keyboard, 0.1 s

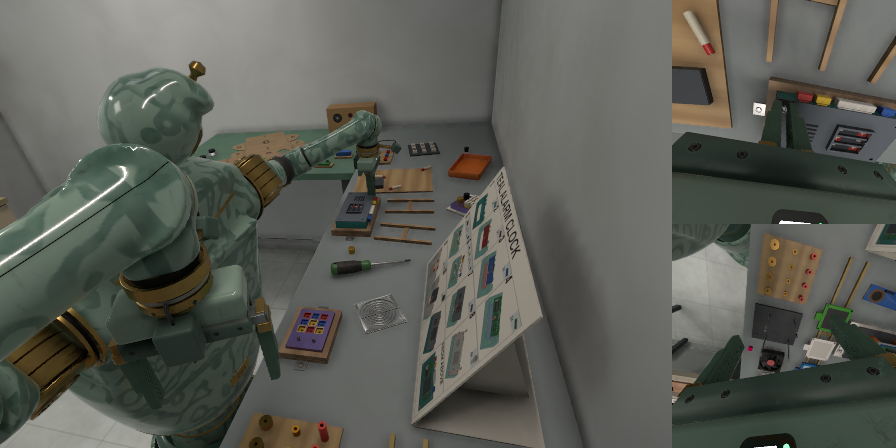R -166 322 253, -1 100 1, 98 1 21, 110. L 47 544 1093, 0 100 1, -29 1 -96, 8. Base. Camera 1404, -6 51 86, 99 12 0

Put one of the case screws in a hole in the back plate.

L> w1 q1 z15
